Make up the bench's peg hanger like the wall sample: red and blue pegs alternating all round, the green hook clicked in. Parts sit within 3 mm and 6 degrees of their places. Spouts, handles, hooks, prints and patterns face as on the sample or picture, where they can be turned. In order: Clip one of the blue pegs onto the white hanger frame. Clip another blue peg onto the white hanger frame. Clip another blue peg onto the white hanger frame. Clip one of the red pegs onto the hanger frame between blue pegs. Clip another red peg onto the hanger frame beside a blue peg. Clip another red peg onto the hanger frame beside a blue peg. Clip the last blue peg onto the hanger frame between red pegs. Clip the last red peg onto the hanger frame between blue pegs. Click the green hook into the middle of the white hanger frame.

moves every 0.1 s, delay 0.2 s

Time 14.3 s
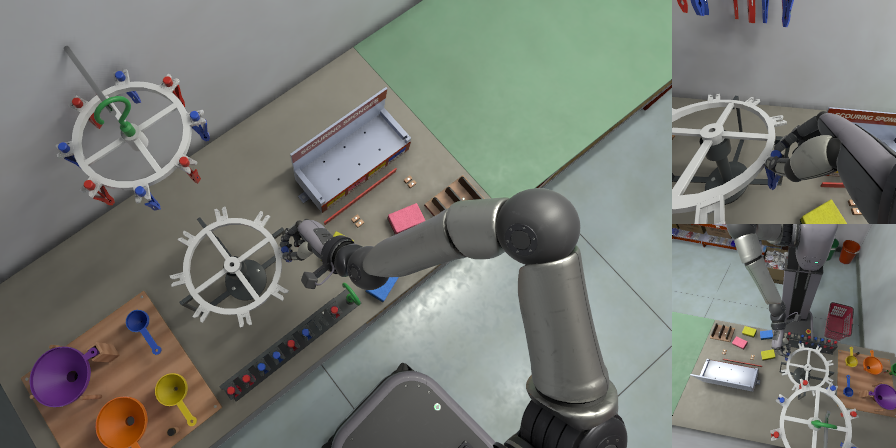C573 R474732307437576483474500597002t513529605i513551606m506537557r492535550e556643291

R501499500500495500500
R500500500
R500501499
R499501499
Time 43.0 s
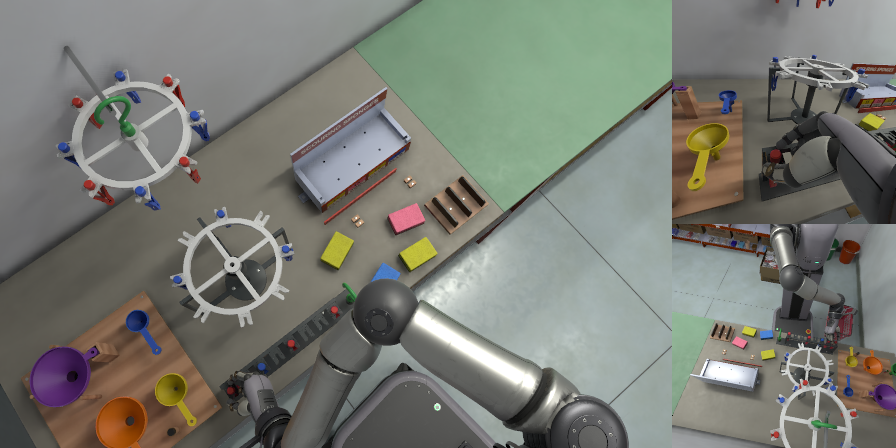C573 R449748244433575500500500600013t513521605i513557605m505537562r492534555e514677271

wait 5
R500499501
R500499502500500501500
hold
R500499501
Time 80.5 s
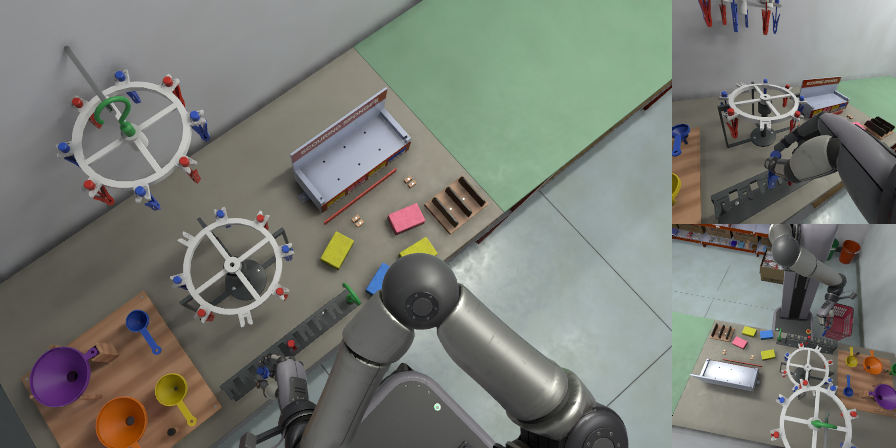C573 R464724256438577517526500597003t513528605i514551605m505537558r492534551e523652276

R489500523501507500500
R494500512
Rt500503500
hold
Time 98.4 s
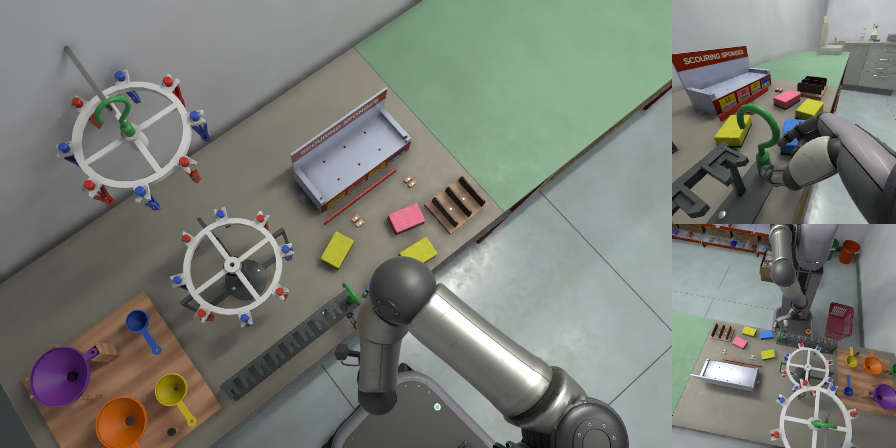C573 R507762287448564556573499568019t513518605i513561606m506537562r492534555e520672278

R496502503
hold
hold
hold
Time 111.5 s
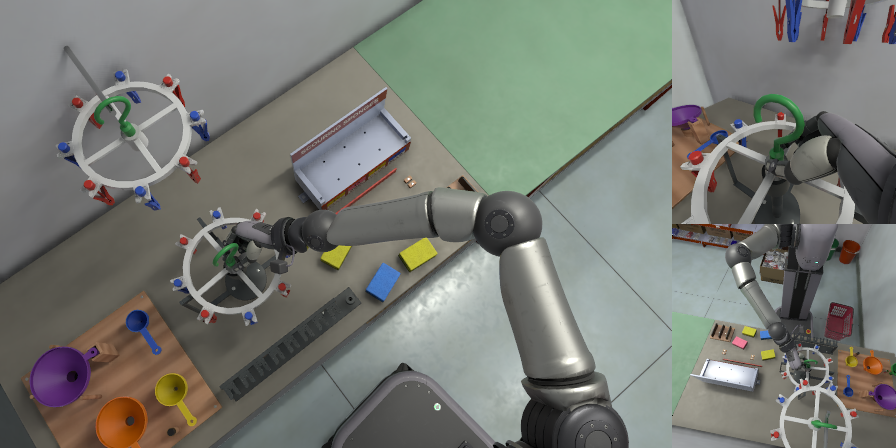C573 R450730301445567450430497571005t512527605i513553606m506537554r492536548e555666299

R500500499501504500500t501505499i501495499m499500502r500499501
Rr500499502
Rm500500502
R500500499500500500500m500500502
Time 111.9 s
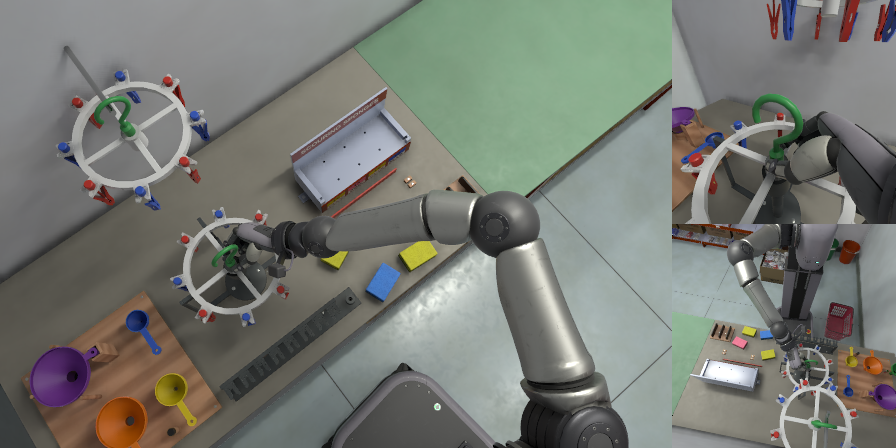C573 R449730301443567453434496575006t512526605i513553606m505537555r492535549e553663298

hold
hold
hold
hold
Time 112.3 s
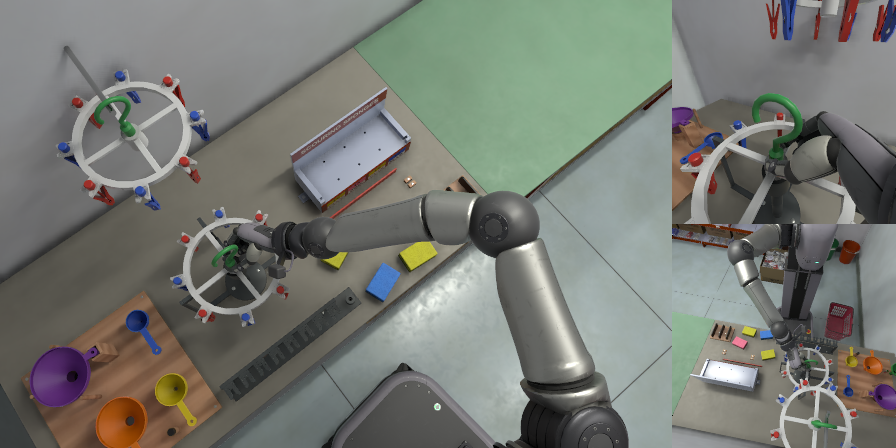C573 R449730301443567453434496575007t512526605i513553606m505537557r492535550e553663298

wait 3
Rt500503499i500497499
Rt499500500i500499500
Rt500498500i500502500
Rt500497500i500503500
R500500499t500496500i500504500
Rt500493500i499507500m500500501r500500501
Rt501493500i500507500m500500502r500499503
R500499499i500504499m500501503r500499504
Rm500500502r500499504
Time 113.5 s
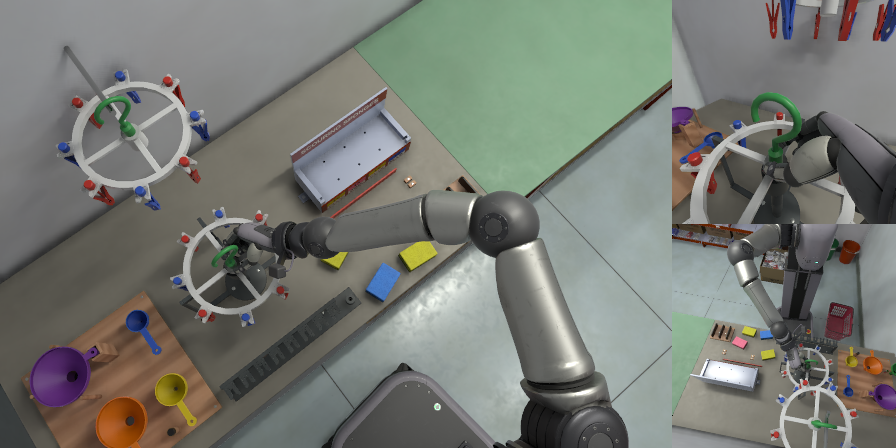C573 R449731301443567453434496575015t512520605i513559606m505537557r492535550e553663298

Rt500500499m500500503
hold
hold
R502498501m500500501
R507495504
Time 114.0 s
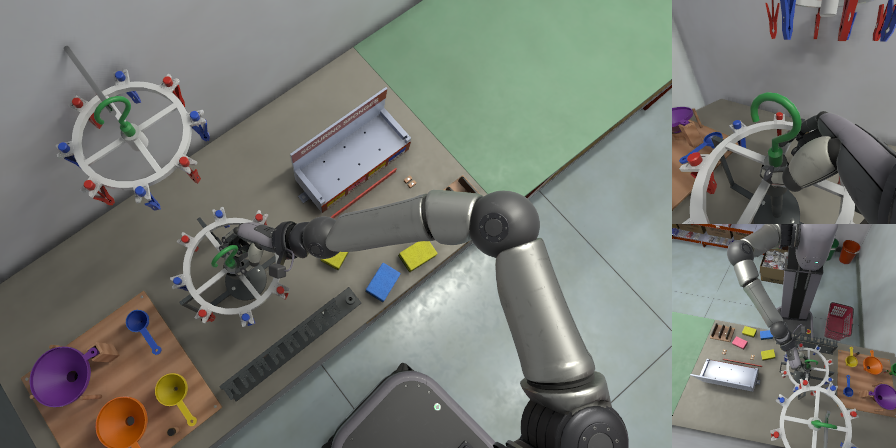C573 R450730301443567453434496575019t513518604i513561605m505537562r492534555e553663298

R512491508
R516487512
R519482515
R523476518
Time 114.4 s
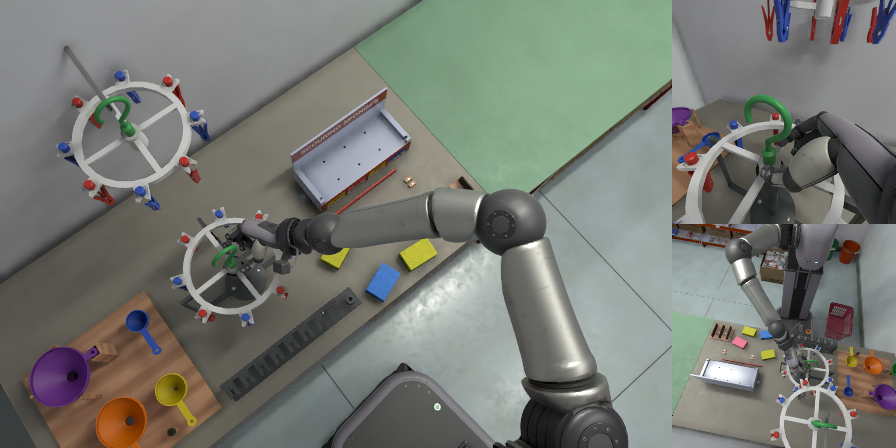C573 R453728304443567453434496575019t513518604i513561605m505537562r492534555e557663299

R527474521
R531474525
R533478525
R531483524
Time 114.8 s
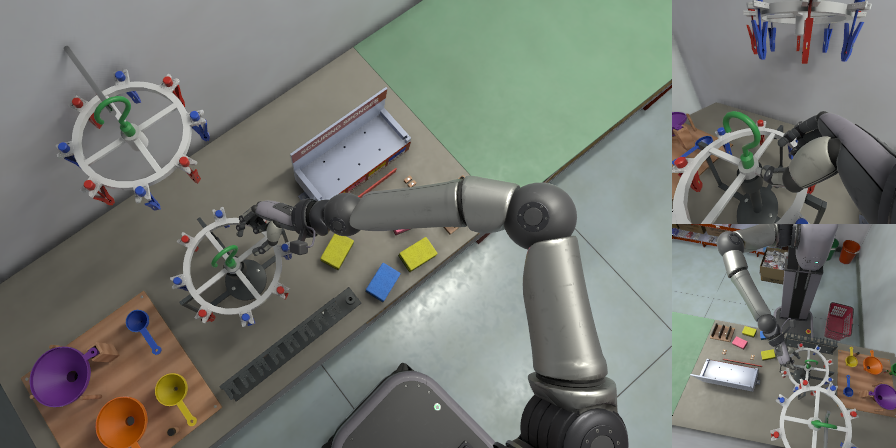C573 R461721311443567453434496575019t513518604i513562605m505537562r492534555e567661300

R525488519
R518491514
R511494509
hold
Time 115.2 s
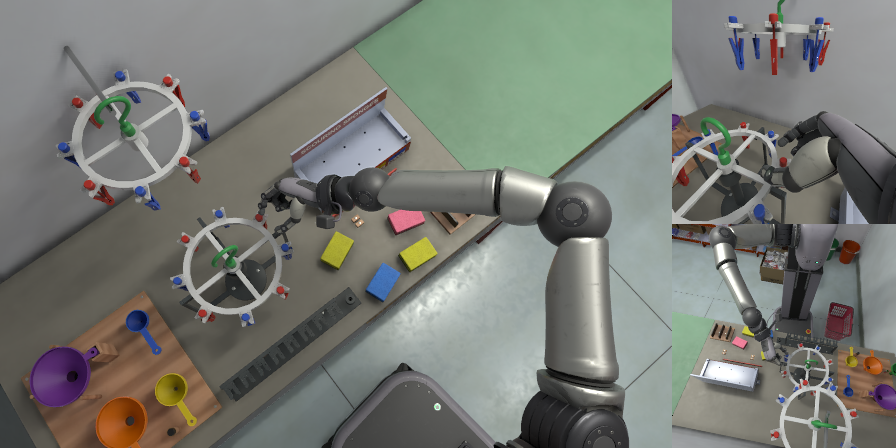C573 R470716318443567453434496575019t513518604i513562605m505537562r492534555e577662301

hold
hold
R500499499
hold
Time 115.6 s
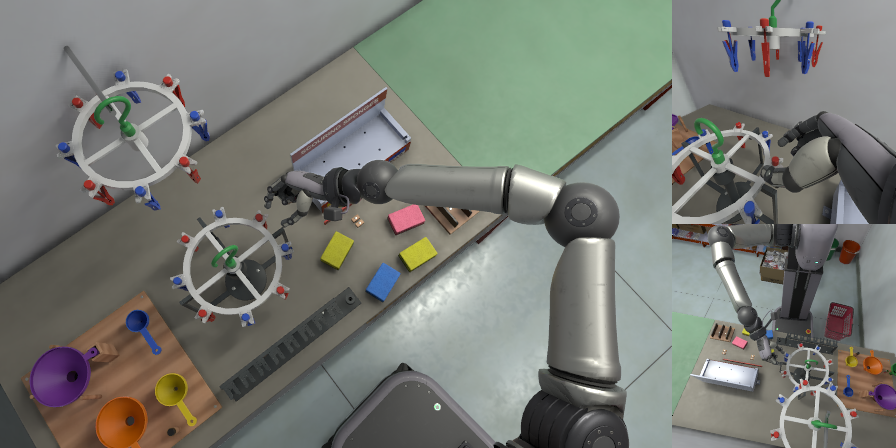C573 R471715320443567453434496575019t513518604i513562605m505537562r492534555e578662301

hold
hold
hold
hold
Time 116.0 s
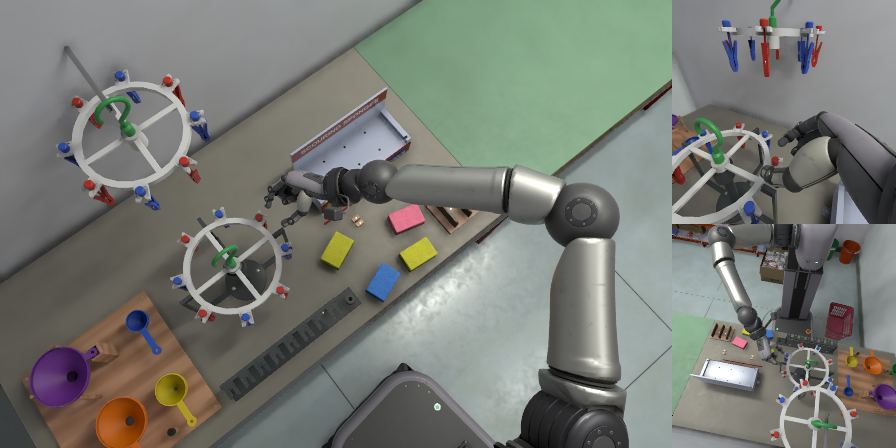C573 R472715320443567453434496575019t513518604i513562605m505537562r492534555e579662301

hold
hold
hold
hold
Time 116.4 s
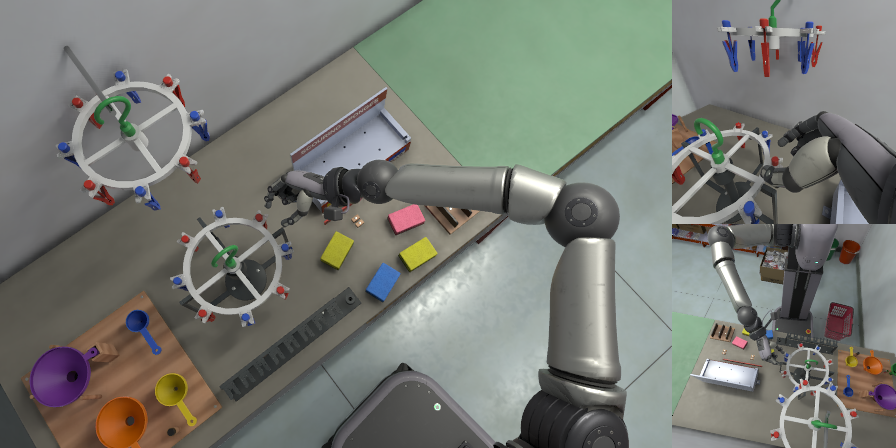C573 R472715320443567453434496575019t513518604i513562605m505537562r492534555e579662301

done
